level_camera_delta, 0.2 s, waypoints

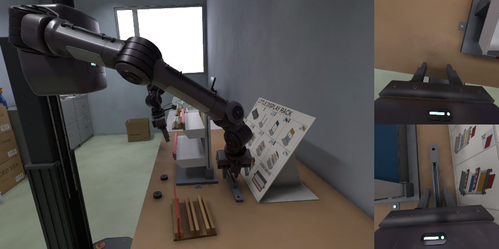R 142 389 691, -1 88 47, 100 0 2, 32. L -122 353 1038, 26 97 3, 12 0 -99, 50. Base. Camera 416, -1 26 96, 100 5 0

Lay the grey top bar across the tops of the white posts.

R500500500500500500468 L500500500500499500500 B500500500
